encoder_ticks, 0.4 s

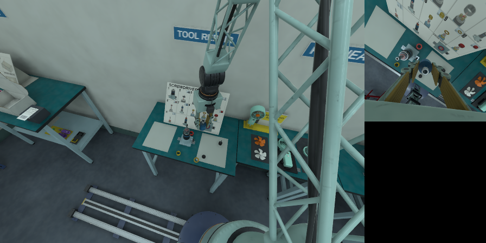R joints -26 37 127 -2 15 -2, 567 263 184, 1 -1 -100, 51 -86 1, 44. Torso joints 225. Camera 52 232 864, 58 18 -79, 29 -96 0
1748,2468,3498,2025,2223,2020,44,225

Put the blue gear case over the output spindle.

1684,2423,3472,2056,2298,1862,34,225
